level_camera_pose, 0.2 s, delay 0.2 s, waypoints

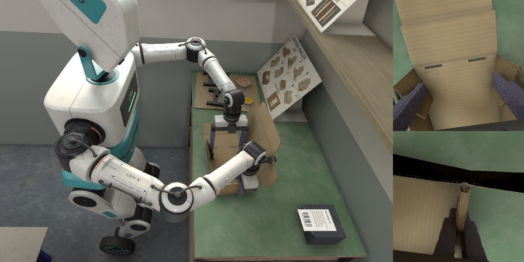R 227 882 468, 2 100 1, 10 1 -99, 9. L 182 851 662, 2 99 -12, 100 -1 9, 117. Base. Camera 897, 4 75 66, 100 -6 0
R557721367502600501510501401009 L545713416502599488600499509117 B500500500

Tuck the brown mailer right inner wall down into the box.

R557724367500600500510500401005 L544713432501599488600500509067
